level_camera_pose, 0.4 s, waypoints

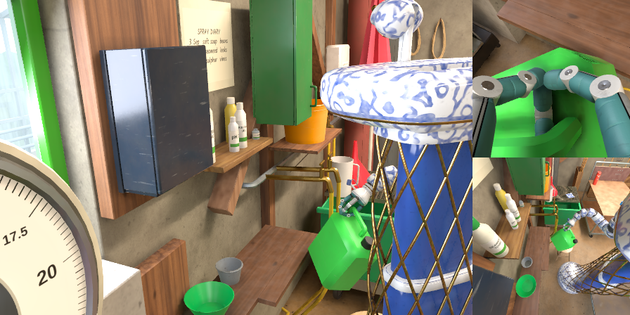R 454 775 1674, -78 61 -17, 24 53 82, 5, tips 0 -14 146, 7 -3 141, -8 -5 140. Camera 1921, -1 28 96, 100 5 0
R614694668422561483524553582005t500500500i500500500m500500500

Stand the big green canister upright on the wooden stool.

R613694669424562484525552582005t500503499i501508505m499510506
